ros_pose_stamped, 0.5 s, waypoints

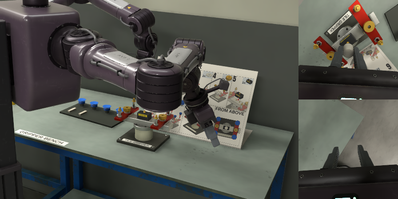R 393 -405 182, 37 -20 -91, -49 -87 0, 43. L 460 -6 179, 0 1 -100, 36 93 1, 23. Base. Camera -486 -1145 714, 61 71 -35, 77 -64 3
right_pose: {position: {x: 0.3926, y: -0.4055, z: 0.1820}, orientation: {x: 0.945, y: -0.246, z: 0.211, w: 0.053}}
right_gripper: {position: 0.0433}
left_pose: {position: {x: 0.4603, y: -0.0061, z: 0.1793}, orientation: {x: -0.185, y: -0.983, z: -0.003, w: 0.001}}
left_gripper: {position: 0.0232}
base: {forward: 0.0000, left: 0.0000, turn_left: 0.000}

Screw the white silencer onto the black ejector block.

right_pose: {position: {x: 0.3932, y: -0.4042, z: 0.1826}, orientation: {x: 0.945, y: -0.245, z: 0.211, w: 0.054}}
left_pose: {position: {x: 0.4619, y: -0.0081, z: 0.1597}, orientation: {x: -0.163, y: -0.987, z: -0.001, w: 0.000}}
left_gripper: {position: 0.0004}
base: {forward: 0.0000, left: -0.0001, turn_left: 0.000}
